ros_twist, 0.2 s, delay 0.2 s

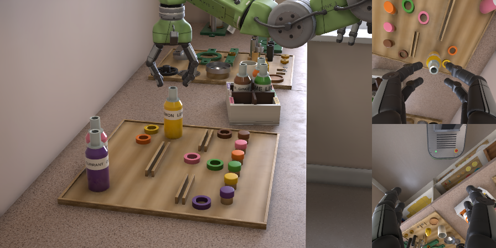R 356 -156 219, 0 0 -100, 0 100 0, 126, tips 18 -74 147, 18 74 147, -18 74 147, -18 -74 147. L 535 364 162, 0 0 -100, 61 79 0, 45, tips 19 31 147, 18 -31 147, -18 -31 147, -18 31 146. Base. Camera -437 1155 591, 70 -60 -40, -65 -76 0

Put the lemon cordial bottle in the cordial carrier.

right_twist: {linear: {x: 0.000, y: 0.000, z: 0.000}, angular: {x: 0.00, y: 0.00, z: 0.00}}
right_gripper: {position: 0.126}
right_thumb: {thumb_x: 0.000, thumb_y: 0.000, thumb_z: 0.000}
right_index: {index_x: 0.000, index_y: 0.000, index_z: 0.000}
right_middle: {middle_x: 0.000, middle_y: 0.000, middle_z: 0.000}
right_ring: {ring_x: 0.000, ring_y: 0.000, ring_z: 0.000}
left_twist: {linear: {x: 0.000, y: -0.002, z: -0.049}, angular: {x: 0.00, y: 0.00, z: 0.00}}
left_gripper: {position: 0.046}
left_thumb: {thumb_x: 0.000, thumb_y: 0.000, thumb_z: 0.000}
left_index: {index_x: 0.000, index_y: 0.000, index_z: 0.000}
left_middle: {middle_x: 0.000, middle_y: 0.000, middle_z: 0.000}
left_ring: {ring_x: 0.000, ring_y: 0.000, ring_z: 0.000}
cmd_vel: {linear: {x: 0.000, y: 0.000}, angular: {z: 0.00}}
